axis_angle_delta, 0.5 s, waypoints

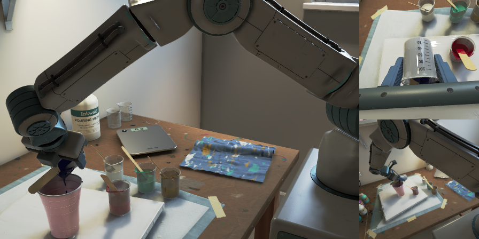R 613 253 174, 30 -59 -75, -94 -30 -15, 52. Camera 36 798 562, 45 -82 -36, -88 -48 0

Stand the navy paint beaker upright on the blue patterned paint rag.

position: 0.0 0.0 0.0; rotation: -0.88 -0.47 0.00 0.5; gripper: 5.0
